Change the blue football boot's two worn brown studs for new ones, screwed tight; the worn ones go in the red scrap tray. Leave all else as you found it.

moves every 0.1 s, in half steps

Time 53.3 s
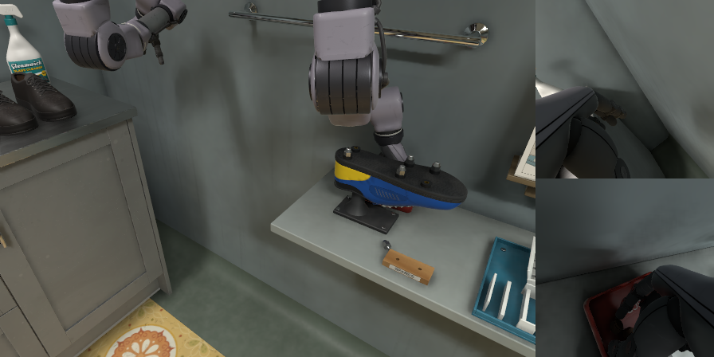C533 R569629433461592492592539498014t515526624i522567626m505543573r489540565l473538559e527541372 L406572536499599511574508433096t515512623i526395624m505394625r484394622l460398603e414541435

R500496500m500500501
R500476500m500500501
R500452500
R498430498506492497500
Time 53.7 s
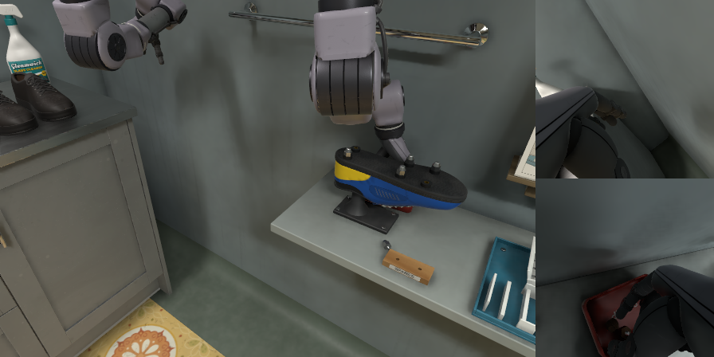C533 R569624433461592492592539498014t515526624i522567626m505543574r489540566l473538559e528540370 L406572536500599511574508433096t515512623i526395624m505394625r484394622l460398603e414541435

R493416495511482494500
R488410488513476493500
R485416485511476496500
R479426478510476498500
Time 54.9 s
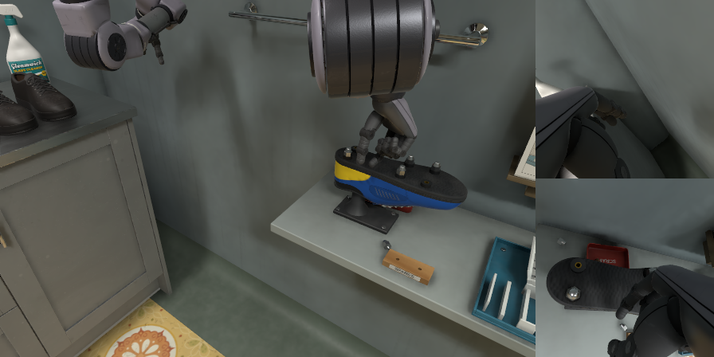C533 R549591400460589478582545534013t515527624i522567626m505544574r489540566l473538559e520516327 L406572536500599510574507433096t515512623i526395624m505394625r484394622l460398603e414541435

R457552404481498516500
R464560407481500516500
R468566410481502516500
R471570412482502514500
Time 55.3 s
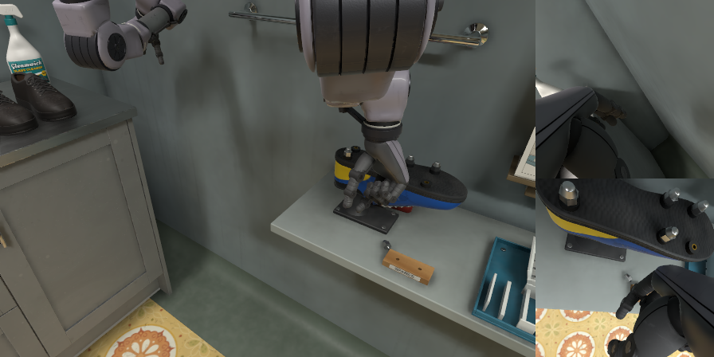C533 R540604378450579466576560526013t515527624i522567626m505544574r489540566l473538559e518511322 L406572536499599511574508433096t515512623i526395624m505394625r484394622l460398603e414541435

R472572410482504512500
R473570414484506511500
R477564423486506511500
R481556434487504509500
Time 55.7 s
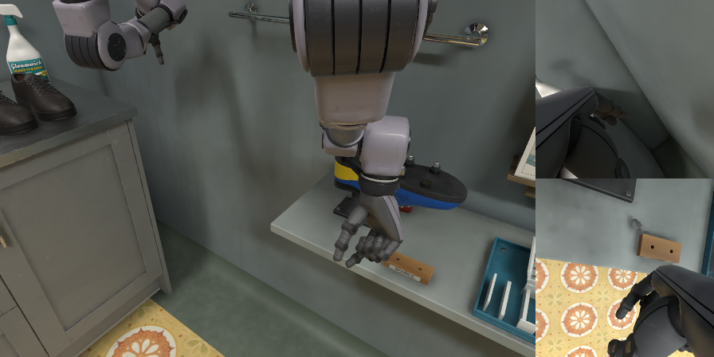C533 R534619359441569458571569515013t515527624i522567626m505544574r489540566l473538559e517512322 L406572536499599511574508433096t515512623i526395624m505394625r484394622l460398603e414541435

R483546444489504506500
R485536454491504504500
R489528465494502503500
R495516483498502500500
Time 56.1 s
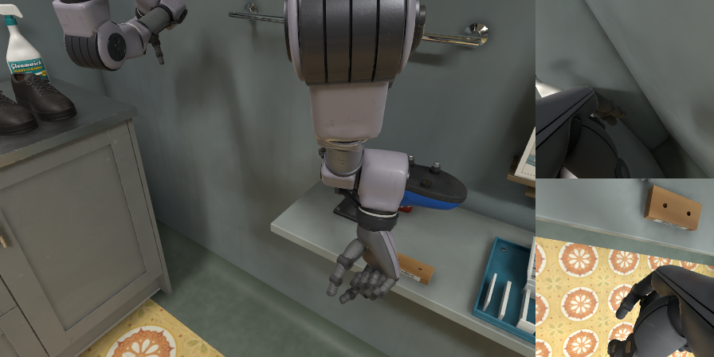C533 R531627349437564455568573509013t515527624i522567626m505544574r489540566l473538559e516514325 L406572536499599511574508433096t515512623i526395624m505394625r484394622l460398603e414541435

R499504494
hold
hold
hold
Rt500495501i501505501
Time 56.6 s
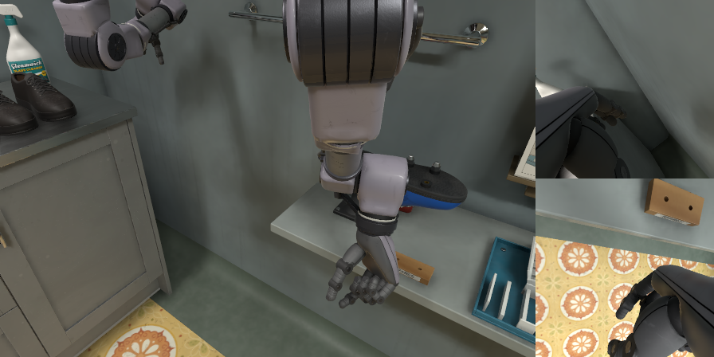C533 R531628348437564456568572508014t515527624i522567626m505544574r489540566l473538559e516514325 L406572536499599511574508433096t515512623i526395624m505394625r484394622l460398603e414541435

Rt500484502i502518503
Rt500471501i503530501
Rt500468498i503530498
Rt500477496
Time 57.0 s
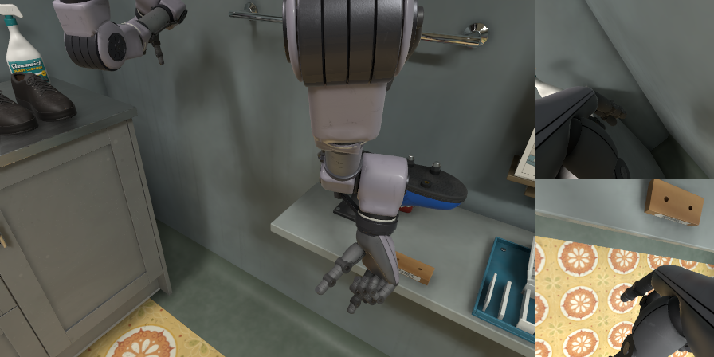C533 R531628348437564456568572508062t515495625i525600626m505544574r489540566l473538559e516514325 L406572536499599511574508433096t515512623i526395624m505394625r484394622l460398603e414541435

Rt500489497
hold
hold
Ri500502499
B496498502
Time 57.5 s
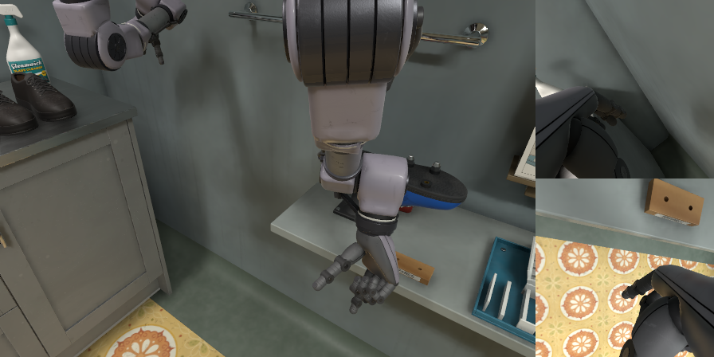C533 R531628348437564456568572508070t515488623i526602626m505544574r489540566l473538559e516514325 L406572536499599511574508433096t515512623i526395624m505394625r484394622l460398603e414541435

B489493507
B480487514
B471481521
B463476526
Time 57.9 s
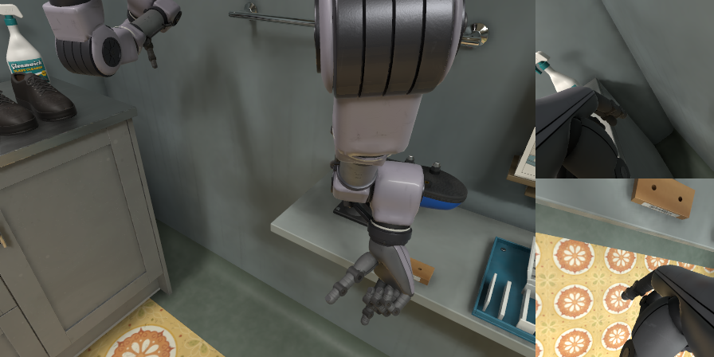C533 R536628340440564453568572512069t515488623i525600626m505544574r489540566l473538559e521514318 L403572522499599511577507437096t515512623i526395624m505394625r484394622l460398603e415541424

B456471531
B451467534
B448465537
B446463539
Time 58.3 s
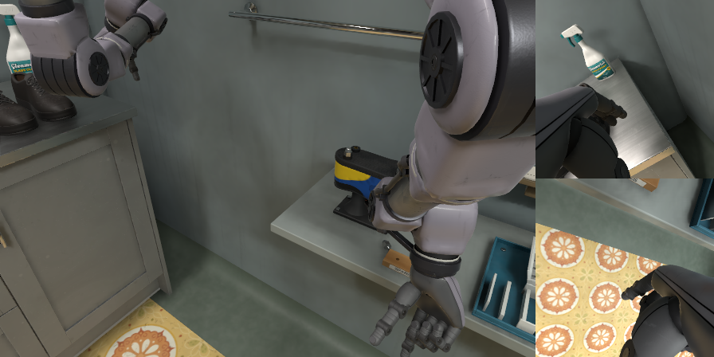C533 R550628323445564446566572519069t515488623i525600626m505544574r489540566l473538559e537514300 L398572490498599510583507445096t515512623i526395624m505394625r484394622l460398603e420541395

B446463539
B447464538
B449465537
B452467534
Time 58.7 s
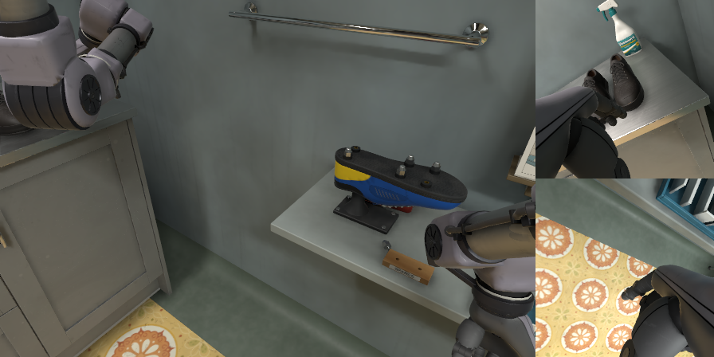C533 R566628307452564440564572526069t515488623i525600626m505544574r489540566l473538559e556514283 L396572455497599510589507455096t515512623i526395624m505394625r484394622l460398603e429541363

B457471530
B463476526
B472481521
B481487514
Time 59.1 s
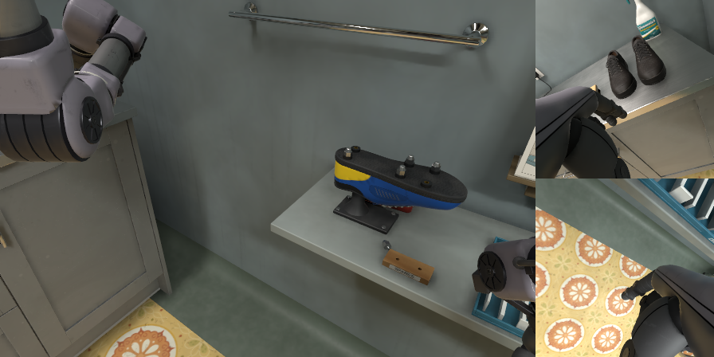C533 R578628298456564437562572531069t515488623i525600626m505544574r489540566l473538559e571514272 L398572433496599510592507462096t515512623i526395624m505394625r484394622l460398603e438541341

B489493508
hold
hold
hold
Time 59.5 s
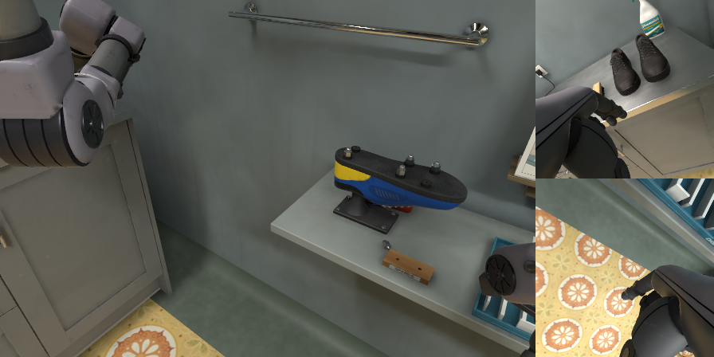C533 R579628297457564437561572531069t515488623i525600626m505544574r489540566l473538559e574514270 L398572431496599510592508462096t515512623i526395624m505394625r484394622l460398603e440541338

hold
hold
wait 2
R500504500 L500504500
R500516500e500516500 L500516500e500516500
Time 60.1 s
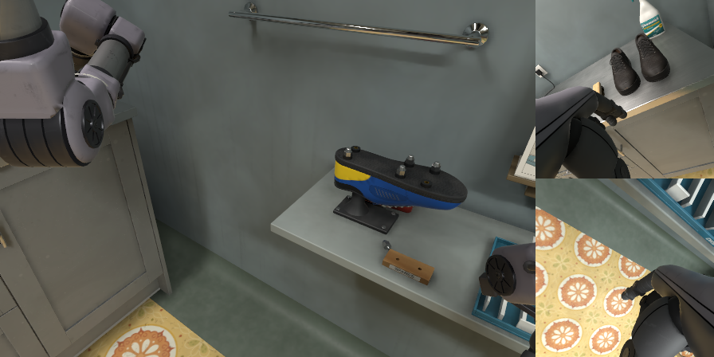C533 R579628297457564437561572531069t515488623i525600626m505544574r489540566l473538559e574514270 L398572431496599510592508462096t515512623i526395624m505394625r484394622l460398603e440541338

R500532500e500532498 L500532500e500534500
R500544500e500544500 L500544500e500544500
R500552500e497548505 L500550500e500542498
R500550500e497546505 L500550500e500542498
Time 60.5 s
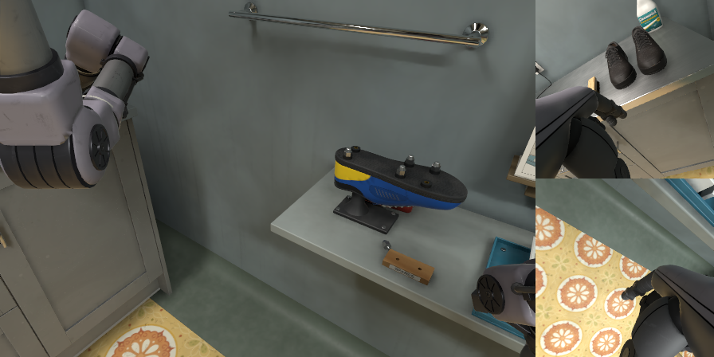C533 R579638297457564437561572531069t515488623i525600626m505544574r489540566l473538559e573523271 L398582431496599510592507462096t515512623i526395624m505394625r484394622l460398603e440550338

R500540500e500540500 L500542500e500540500
R500540500e500540500 L500540500e500542500
R500540500e500540500 L500538500e500542500
R500532500e501536496 L500532500e500540502
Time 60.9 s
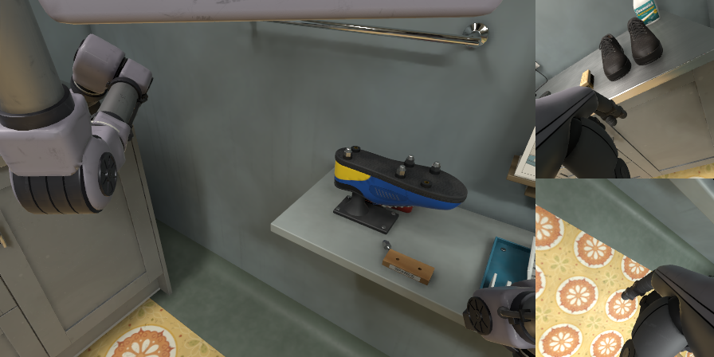C533 R579647297457564437561572531069t515488623i525601626m505544574r489540566l473538559e573533271 L398591431496599510592508462096t515512623i526395624m505394625r484394622l460398603e440559338

R500518500e505522493 L500518500e500530502
hold
hold
hold
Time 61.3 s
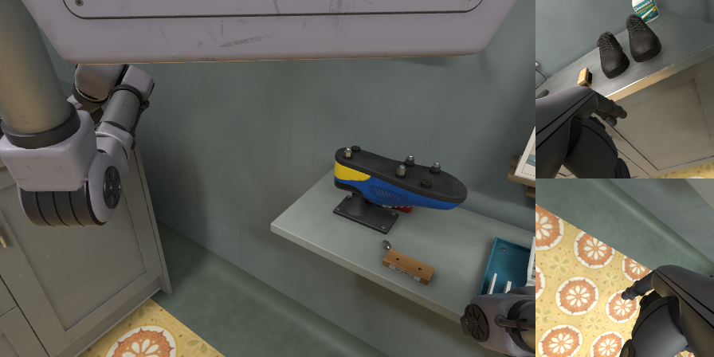C533 R579649297457564437561572531069t515488623i525601626m505544574r489540566l473538559e574535270 L398593431496599510592508462096t515512623i526395624m505394625r484394622l460398603e440563338

hold
R500500500
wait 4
R496486521505492503500t500506502i500501500
R494472542509482506500t500509502i500498500
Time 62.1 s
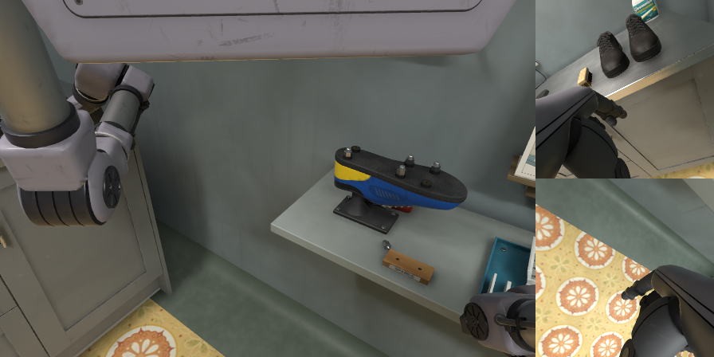C533 R579648299457565437560573534068t515489623i525601626m505544574r489540566l473538559e574535270 L398593431496599510592508462096t515512623i526395624m505394625r484394622l460398603e440563338

R492458563514472510500t500512501i499495500
R488448576518466511500t500511499i499492500
R485440589521462512500t500509495i499491498
R482434595523458514500t500509491i499490494
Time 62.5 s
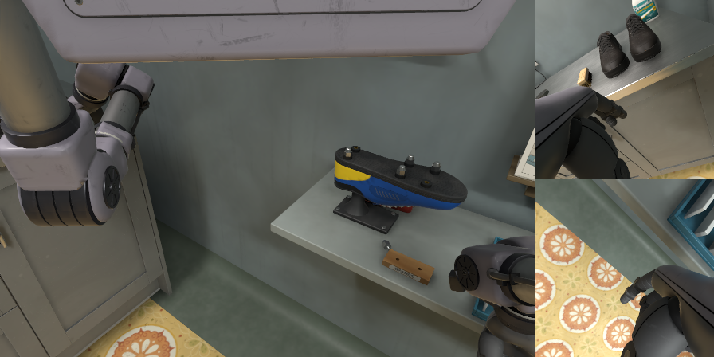C533 R577637315468570436544570556048t515504623i525591626m505544574r489540566l473538559e576533269 L398593431496599510592508462096t515512623i526395624m505394625r484394622l460398603e440563338

R482430599525456512500t500509488i499490490
R482430597524456510500t500510488i499491487
R482432597526454509500t500510493i499491490
R482430599528452509500t500510496i499491494
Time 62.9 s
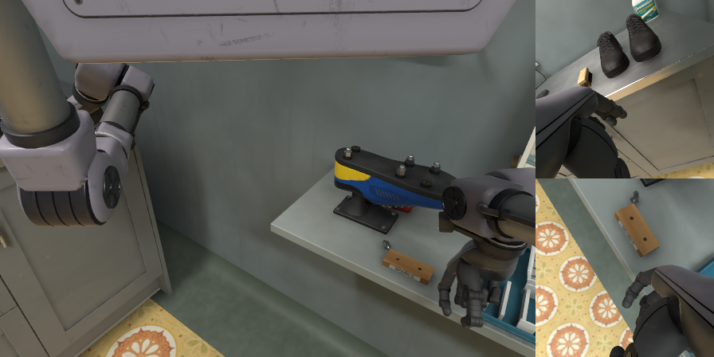C533 R573622336484580443515560579028t515517609i524577612m505544574r489540566l473538559e578534271 L398593431496599510592508462096t515512623i526395624m505394625r484394622l460398603e440563338

R482432599528452507500t500507499i499491498
R481432601529452505500
R482436597529452503500t500502500
R482438599531450500500i500498500
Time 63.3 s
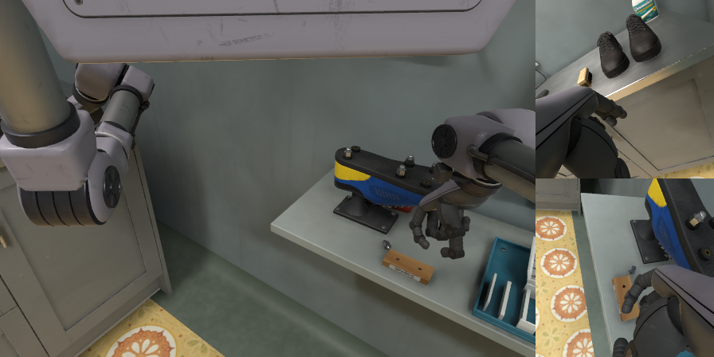C533 R570608359500591458481541589017t515524608i523568610m505544574r489540566l473538559e580540278 L398593431496599510592508462096t515512623i526395624m505394625r484394622l460398603e440563338

R483442603532450498500t500501500i500499500
R482446605534450497500t500499499i500497499
R484452605534450496500t500499500i500500501
R486460607533452494500t500501500i500501500
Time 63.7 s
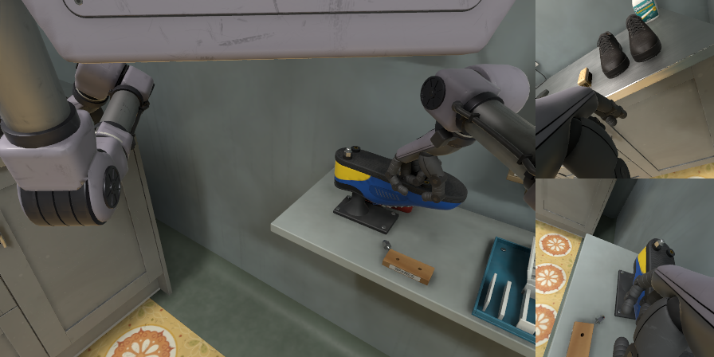C533 R567596382513598485448520583016t515524608i523566609m505544574r489540566l473538559e580549290 L398593431496599510592508462096t515512623i526395624m505394625r484394622l460398603e440563338

R486470607531454492500
R488480604529458492500t500501500
R488490604527460493500
R490498604525462493500
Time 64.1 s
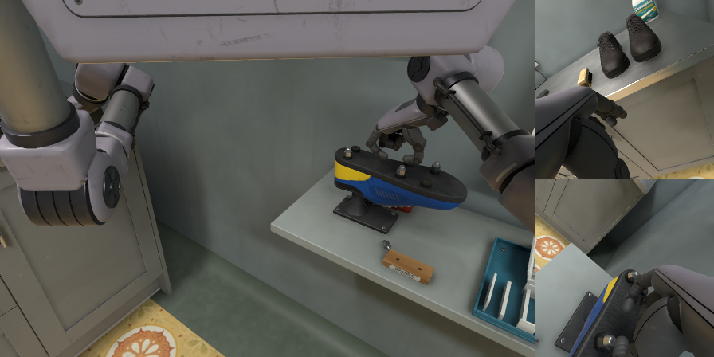C533 R564591406520597512424507565015t515525608i523568609m505544574r489540566l473538559e578557308 L398593431496599510592508462096t515512623i526395624m505394625r484394622l460398603e440563338

R488508604525462493500
R489518602523462492500
R489528592519466492500
R490534583517468495500
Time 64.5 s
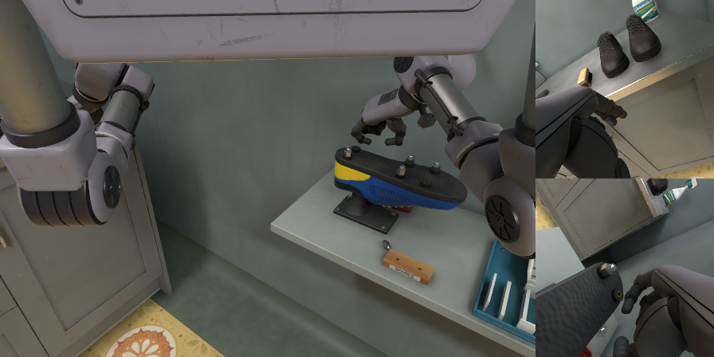C533 R561595429519593533410503543015t515525608i523568609m505544574r489540566l473538559e574561326 L398593431496599510592508462096t515512623i526395624m505394625r484394622l460398603e440563338

R490544577515466495500
R491550571513466493500
R490554565513464493500
R491556557511466496500
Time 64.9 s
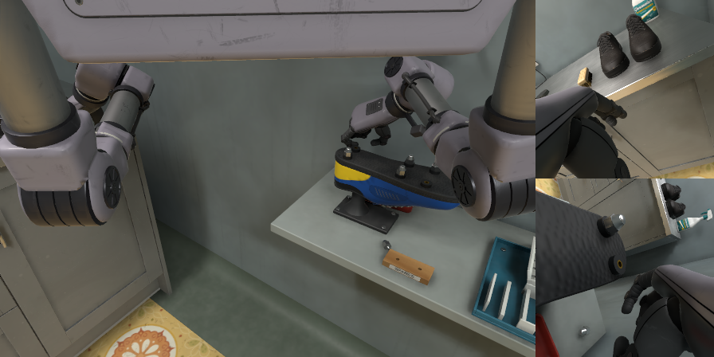C533 R559605446512588546402504518015t515525608i523568609m505544574r489540566l473538559e572561342 L398593431496599510592508462096t515512623i526395624m505394625r484394622l460398603e440563338

R494554542512474498500
R496550533514480499500
R495550525516484501500
R494554523516488501500
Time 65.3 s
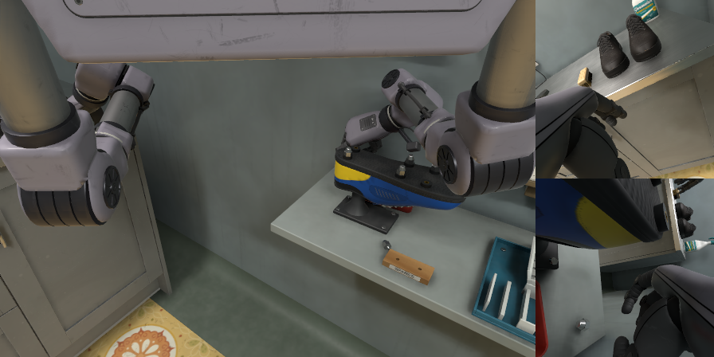C533 R557617454504582556400504501015t515525608i523568609m505544574r489540566l473538559e571560351 L398593431496599510592508462096t515512623i526395624m505394625r484394622l460398603e440563338

R491558518517496503500
R490560514517500505500
R493556507513500502500
R498544502
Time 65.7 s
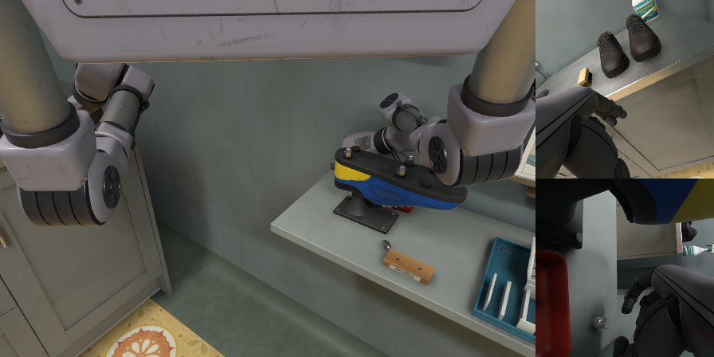C533 R555629458501576565400502499015t515525608i523568609m505544574r489540566l473538559e569559355 L398593431496599510592508462096t515512623i526395624m505394625r484394622l460398603e440563338

R500524500
hold
hold
hold
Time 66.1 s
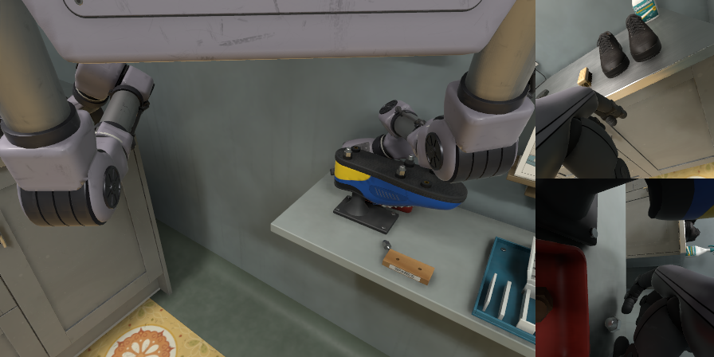C533 R555632458501575566400502499015t515525608i523568609m505544574r489540566l473538559e569559357 L398593431496599510592508462096t515512623i526395624m505394625r484394622l460398603e440563338

R500506500
R500512500498500502500
R500512500
R500510500
